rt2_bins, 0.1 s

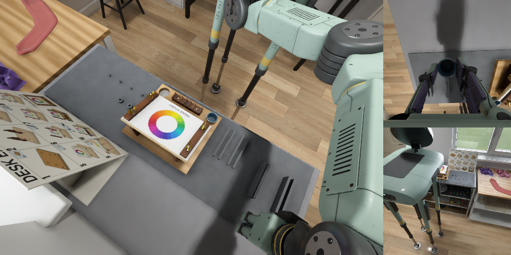R 772 335 945, 0 0 -100, 0 -100 0, 38. Base. Camera 807 169 1375, -34 -18 -92, -57 82 5

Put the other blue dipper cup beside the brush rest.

0 119 109 128 127 127 122 252 128 128 128
